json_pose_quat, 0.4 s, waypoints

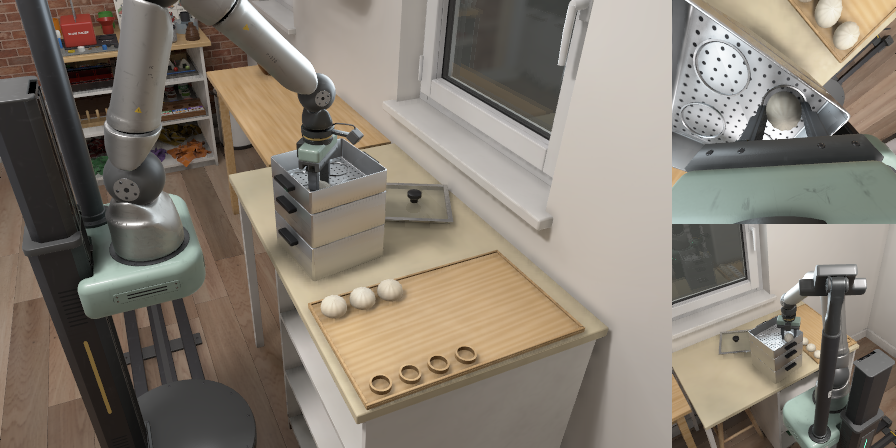R 416 -31 209, 0 0 -100, -67 -74 0, 49. Base. Camera 52 -1066 837, 30 78 -55, 93 -37 -1
{"arm": {"position": [0.416, -0.031, 0.209], "rotation": [0.001, 0.933, -0.361, 0.003], "gripper": 0.049}, "base": [0.000, 0.000, 0.000]}

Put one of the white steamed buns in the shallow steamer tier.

{"arm": {"position": [0.417, -0.031, 0.206], "rotation": [0.000, 0.933, -0.361, 0.000], "gripper": 0.048}}
